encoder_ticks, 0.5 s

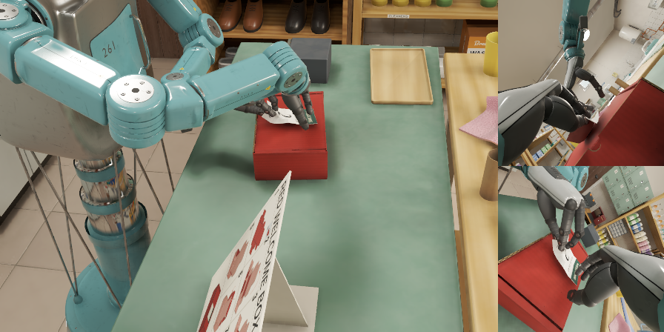R joints 81 23 -83 76 103 -53 -64, 540 -12 977, 25 10 -96, -21 98 5, 32, tips 15 23 124, 22 70 125, 4 70 125. L joints 36 16 -83 109 -59 -86 74, 462 12 969, 81 12 -57, -58 13 -80, 0, tips 13 -42 123, 21 -46 124, 3 -49 125. Torso joints 350. Base. Camera 752 -1055 1690, -25 75 -62, 96 26 -7
2967,2313,1105,2912,3218,1447,1317,32,15,23,124,22,70,125,4,70,125,2452,2230,1106,3288,1377,1067,2888,0,13,-42,123,21,-46,124,3,-49,125,350,0,0,2048

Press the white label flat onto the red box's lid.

2953,2232,1084,2870,3178,1486,1357,31,15,24,124,21,70,125,4,70,125,2452,2223,1107,3282,1375,1060,2884,1,25,-60,116,19,-33,118,4,-43,122,350,0,0,2048
